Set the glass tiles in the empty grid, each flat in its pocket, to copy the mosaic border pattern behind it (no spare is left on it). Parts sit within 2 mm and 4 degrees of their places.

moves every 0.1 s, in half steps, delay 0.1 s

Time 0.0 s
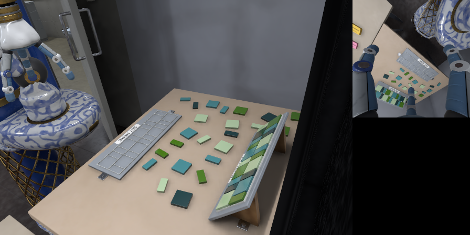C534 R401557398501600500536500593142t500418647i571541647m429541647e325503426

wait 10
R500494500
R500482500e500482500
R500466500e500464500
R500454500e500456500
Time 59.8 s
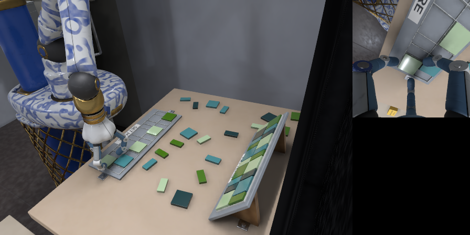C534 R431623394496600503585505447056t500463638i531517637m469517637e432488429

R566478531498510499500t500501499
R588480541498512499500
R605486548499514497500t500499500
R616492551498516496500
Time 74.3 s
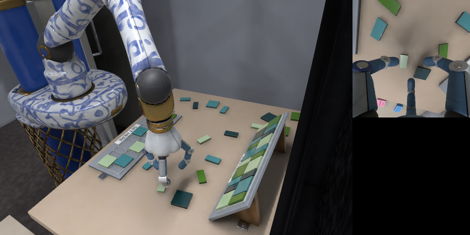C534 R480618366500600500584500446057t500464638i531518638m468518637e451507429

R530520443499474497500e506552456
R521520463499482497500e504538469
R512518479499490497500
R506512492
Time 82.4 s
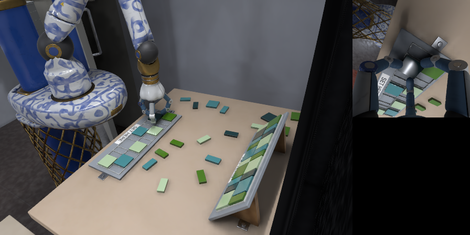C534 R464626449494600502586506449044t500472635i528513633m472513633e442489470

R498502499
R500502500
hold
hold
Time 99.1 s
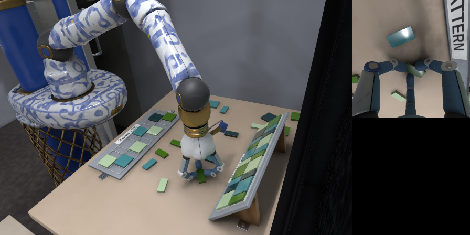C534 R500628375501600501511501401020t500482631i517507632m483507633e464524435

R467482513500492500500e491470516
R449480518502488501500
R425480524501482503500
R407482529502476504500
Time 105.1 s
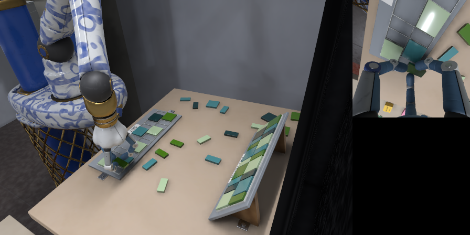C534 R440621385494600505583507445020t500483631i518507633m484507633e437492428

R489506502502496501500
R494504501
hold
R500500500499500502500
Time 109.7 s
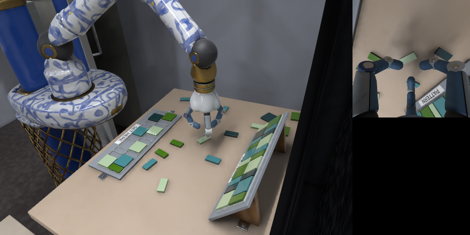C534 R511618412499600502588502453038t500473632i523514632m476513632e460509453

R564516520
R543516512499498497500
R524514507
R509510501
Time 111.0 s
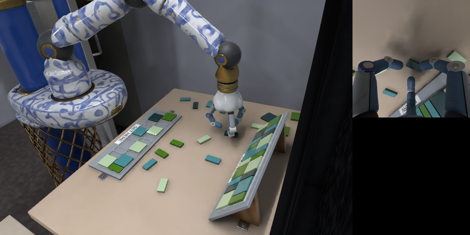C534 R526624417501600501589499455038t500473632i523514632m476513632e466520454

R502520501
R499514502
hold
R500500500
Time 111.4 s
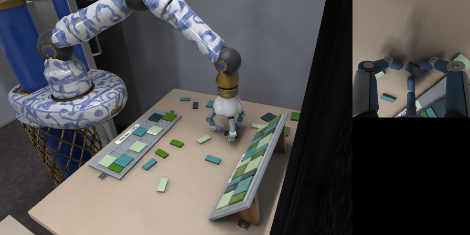C534 R526628418501600501589499455038t500473632i523514632m476513632e467522454

hold
Rt500503500i498499500m502499500
Rt500509500i493496500m507496500
R503500499t500512500i490494500m510494500
Rt500510500i490494500m510494500
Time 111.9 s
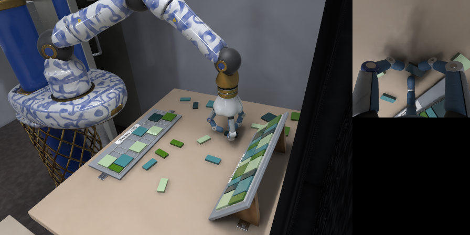C534 R526628417502600501589499455028t500479632i519512632m480511633e467522454

Rt500499500i499499500m501499500
Rt500497499i497499497m504499497
Rt500499498i495498495m506498495
hold
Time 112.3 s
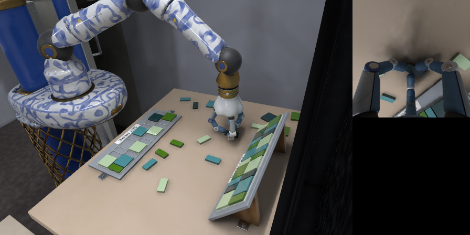C534 R527628417502600501589499455022t500481632i517509633m483508633e467523454

hold
hold
hold
R493488500
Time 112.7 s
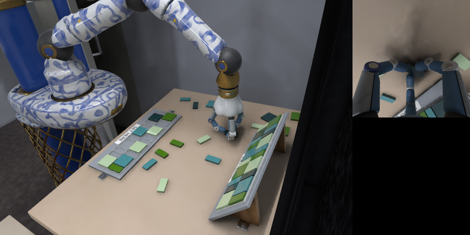C534 R527628417502600501589499455020t500482631i517508632m483507632e467523454

R482480498
R463476494
R443476487502502501500
R416478484502502504500e472448502
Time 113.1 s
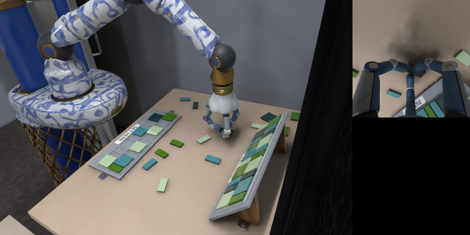C534 R521624416502600501589499455020t500482631i517508632m483507632e465518454

R400482480502504504500
R385486479501504506500
R377488474503504507500
R373492473503504507500
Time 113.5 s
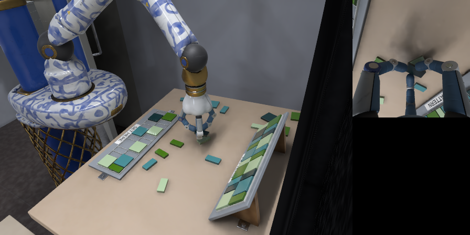C534 R499621412500600502588501453020t500482631i517508632m483507632e457505453

R374496474503504507500
R373498473503504507500
R374500474503504507500
R382502474
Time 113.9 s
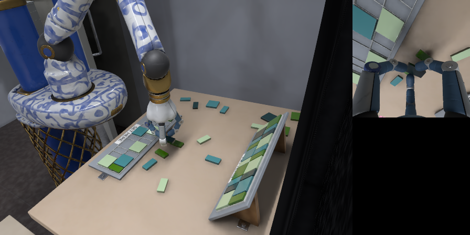C534 R472620407497600504586505450020t500482631i517508632m483507632e448495447

R394504478501502506500e474482475
R412506483501502506500
R433506488502502504500
R454508490501502503500
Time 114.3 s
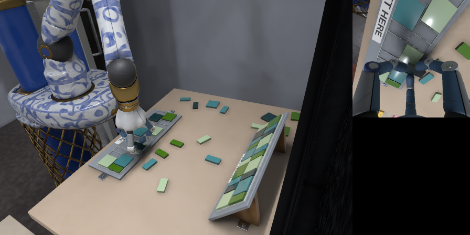C534 R451621402494600505585508449020t500482631i517508632m483507632e441490441

R470508494501502503500
R486506495
hold
R498500499
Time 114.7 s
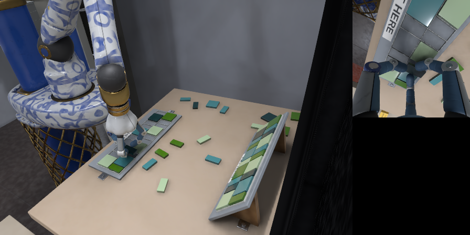C534 R445623401493600506585509448020t500482631i517508632m483507632e439490437

hold
R500500500
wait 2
R502502501502500504500
R503504499503500509500
R504508498505498511500
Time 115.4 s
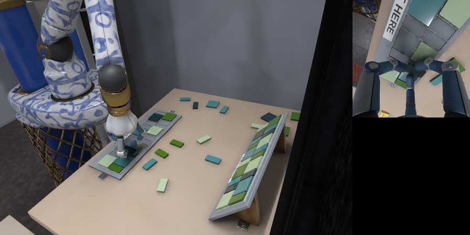C534 R445623401491599507585511448020t500482631i517508632m483507632e440491437

R501512498504500508500
R500510500
hold
R500502500
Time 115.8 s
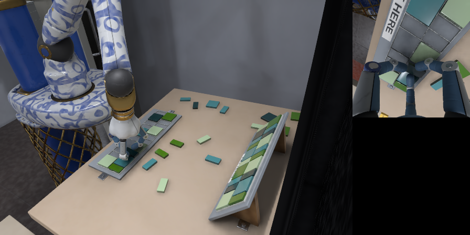C534 R446625401486599509584516448020t500482631i517508632m483507632e444494437

hold
hold
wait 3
Ri495499498m505500497
Rt500497501i499501499m501502499
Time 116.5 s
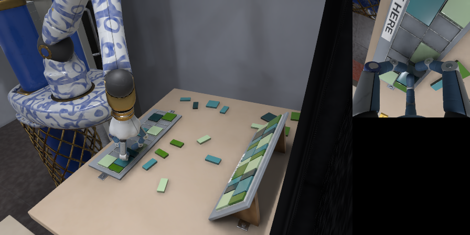C534 R446625401487599509584516448020t500482631i517508632m483507632e444494437

Rt500495501i502504500m498504500
Rt500494502i504504501m496504501
Rt500496501i504504501m496503501
hold
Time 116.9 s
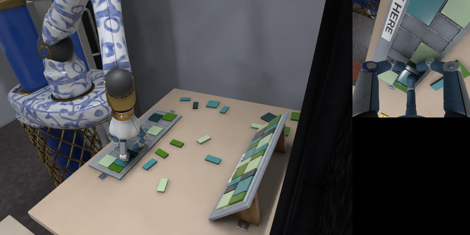C534 R446625401487599509584516448027t500478632i518510632m482510632e444494437

Ri501501500
hold
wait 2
R501488498t500497500i503501500m498502500
R507478500498502499500
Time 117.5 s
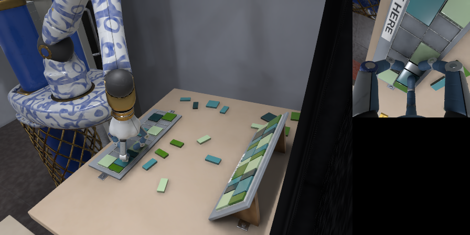C534 R446625401487599509584516448032t500476632i521512633m479512633e444494437

R526470501495506497500i502501500m498501500
R548468501493512495500
R572478501490520493500
R585492503488524489500
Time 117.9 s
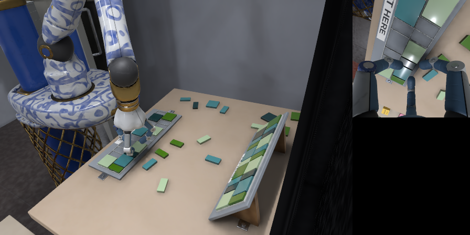C534 R453618401490599506581512442038t500473632i523513633m477513633e442491442

R578510503490522490500
R559522502493516493500
R536524501495510494500
R516520501
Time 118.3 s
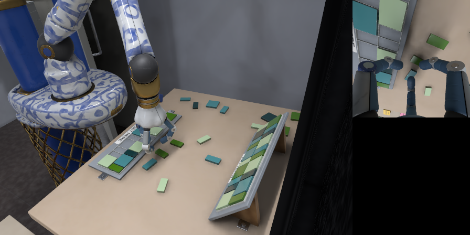C534 R468621401496600501572504431038t500473632i523513633m477513633e447495446

R504514501
hold
R500502500
hold
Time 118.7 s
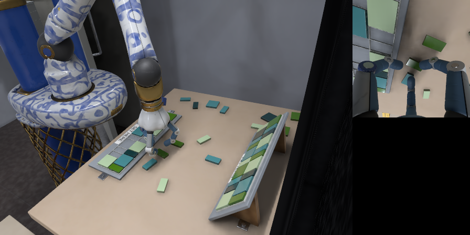C534 R470624401497600500571502430038t500473632i523513633m477513633e449496446

R500500500
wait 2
R500508500e508508503
R500518500500498500500
R500522500
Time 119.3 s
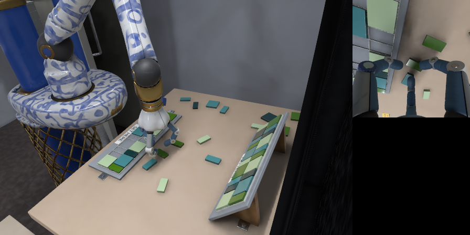C534 R470624401497600500571502430038t500473632i523513633m477513633e450497446

R500520500500498500500
R500512500
hold
hold
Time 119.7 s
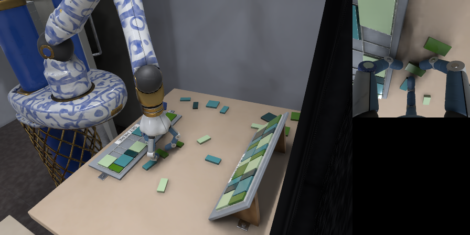C534 R470628401497600500572502431038t500473632i523513633m477513633e452499444

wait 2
Rt500504500i498499500m503498500
R499502502t500510500i493496500m508496500
Rt500512500i490494500m511494500
Rt500510500i489494500m510494500
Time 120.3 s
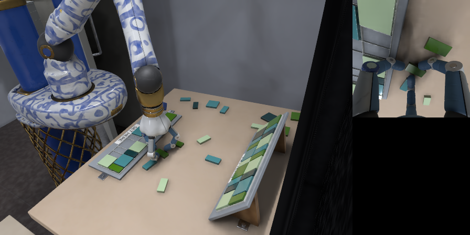C534 R470629402497600500572502431027t500480633i520511633m481511633e452500444

Rt500504500i495497500m505497499
Rt500497499i497499497m504499497
Rt500498497i494498494m507498494
Rt500500497i493497494m508497494
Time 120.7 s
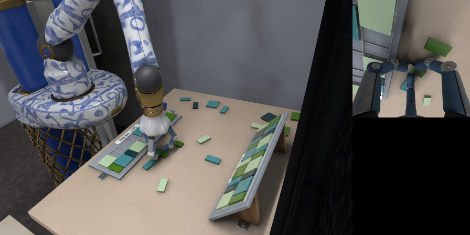C534 R470628402497600500572502431020t500483632i517508634m484508634e452499444

hold
hold
hold
hold
R499490502
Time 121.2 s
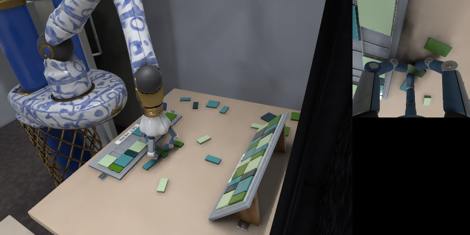C534 R470629402497600500572502431020t500483631i518507633m484507633e452500444

R495482504500498500500
R485472514502494501500
R476466525503490502500
R461470539507484505500
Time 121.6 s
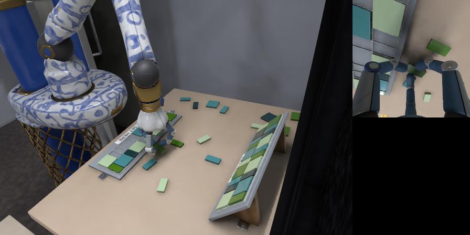C534 R467624404497600500574503433020t500483631i518507633m484507633e449497446

R450480548508480503500
R451494546508482503500
R461502539507486505500
R475508526505490503500
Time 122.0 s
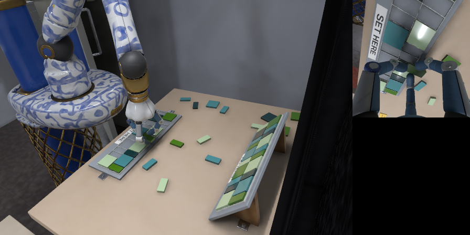C534 R458621413494600504582507444020t500483631i518507633m484507633e442489448

R485510514503494502500t500501500
R491508506
R498504503
hold
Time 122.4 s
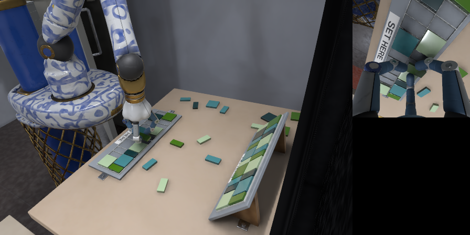C534 R455623416493600506584509447020t500483631i518507633m484507633e441489448

R500500500
hold
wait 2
R500502500501498506500i492499496
R501506498500498510500
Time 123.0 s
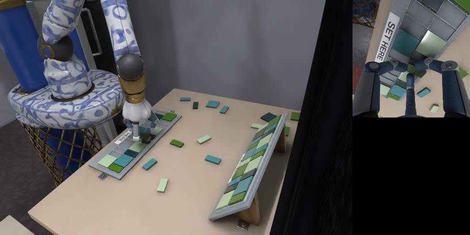C534 R455623416492600506584510447020t500483631i518507633m484507633e442489448

R501510498500498510500
R500512500500498507500
R500510500
hold
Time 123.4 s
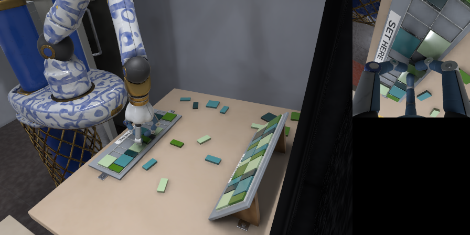C534 R455625416486599506584515448020t500483631i517507633m484507633e446492449

R500502500
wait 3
Ri496499498m504499498
Rt500501500i499500500m501500500
Rt500499500i501501500m499501500
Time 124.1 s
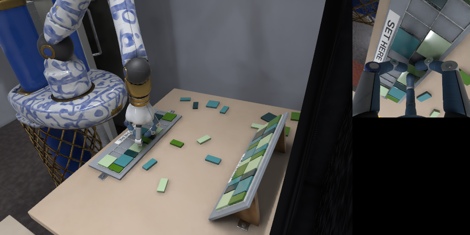C534 R455625416486599506584515448020t500483631i518507633m484507633e446493449

Rt500498500i502501500m498501500
Rt500496500i503501500m497501500
Rt500495501i503503500m495504500
Rt500496501i502503500
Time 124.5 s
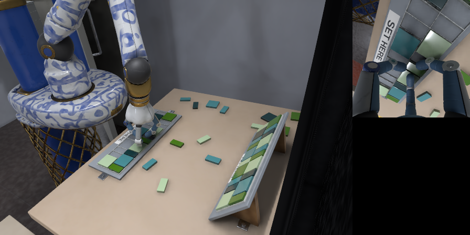C534 R455625416486599506584515448025t500480631i520508633m482508633e446493449

Rt500497501i501503500
Rm500502500
hold
hold
Rm500500499
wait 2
R505490496t500497500i502502499m497501500
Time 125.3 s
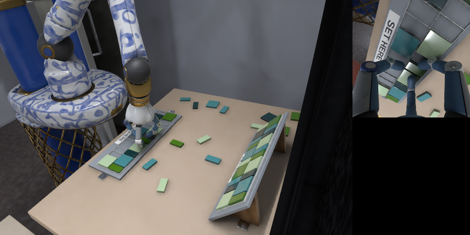C534 R455625416486599506584515448032t500476632i521512633m479512632e446493449

R515478493
R535472485499500497500i502502500
R557472474497502493500m499501500e503502509
R582478462497502491500
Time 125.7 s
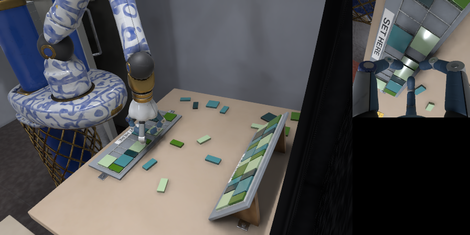C534 R460621414487599506584514448037t500473632i523513632m477513633e445492450

R603486452496502488500
R613496445495502487500
R619504441495500487500
R613510442497500491500
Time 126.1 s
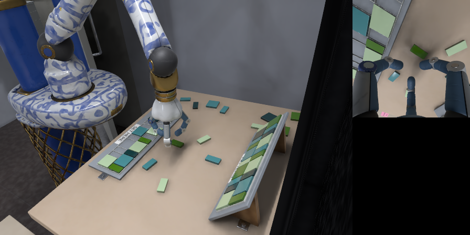C534 R482618403495600503584505446038t500473632i523514633m477514633e450497449

R603514445497500493500e544564472
R587516451497500493500e537562475
R568518462497500493500
R544518472
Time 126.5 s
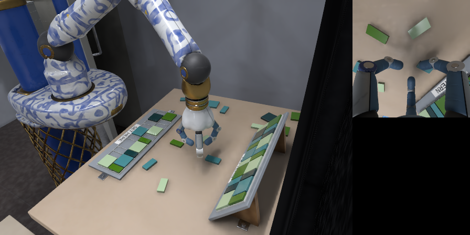C534 R503621392499600501584501447038t500473632i523514633m477514633e459510443

R526514484
R512510494499502497500
R504504498
R500502500
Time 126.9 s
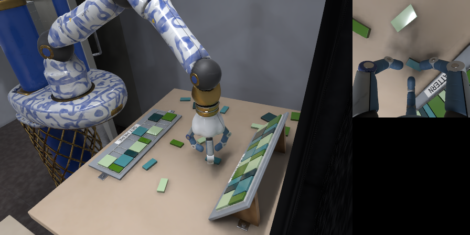C534 R508623389501600501584500446038t500473632i523514633m477514633e462517439

hold
hold
R500500500
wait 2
R500510500
R500518500
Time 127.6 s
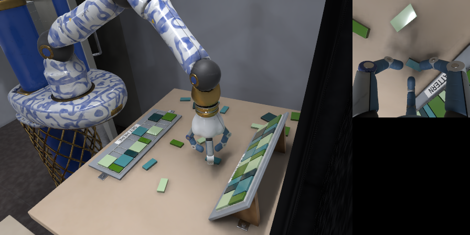C534 R508623389501600501584500446038t500473632i523514633m477514633e462517439

R500522500
R499518502
R499512502
R500504500
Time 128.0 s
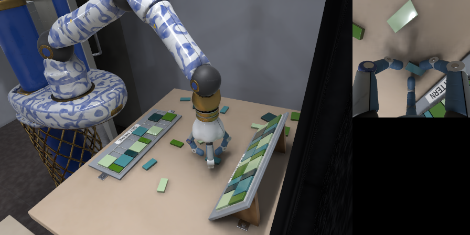C534 R508628389501600501584500446038t500473632i523514633m477514633e463519438

hold
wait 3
Rt500506500i495497500m505497500
Rt500512500i490494500m510494500
Rt500512500i490494500m510494500
